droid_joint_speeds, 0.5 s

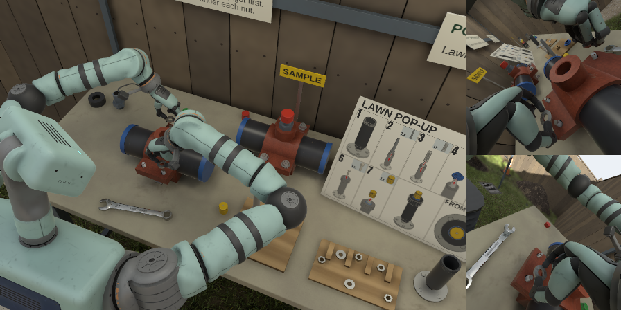R joints 88 59 -56 117 119 -75 14, 450 -42 112, 0 0 -100, 11 99 0, 11, tips 14 22 91, 15 54 92, 5 38 53. L joints 101 41 -68 69 136 -79 -19, 609 16 110, 0 0 -100, -6 100 0, 11, tips 14 -23 91, 15 -55 92, 5 -38 53. Torso joints 146. Base. Camera -134 -494 1018, 59 24 -77, 38 -93 -1

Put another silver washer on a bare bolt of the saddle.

[-0.12, -0.02, -0.03, 0.02, -0.16, 0.07, -0.04, 1.00, 0.000, 0.000, 0.000, 0.000, 0.000, 0.000, 0.000, 0.000, 0.000, -0.10, 0.00, 0.00, 0.06, -0.11, 0.11, -0.05, 1.00, 0.000, 0.000, 0.000, 0.000, 0.000, 0.000, 0.000, 0.000, 0.000, 0.000, 0.000, 0.000, 0.000]
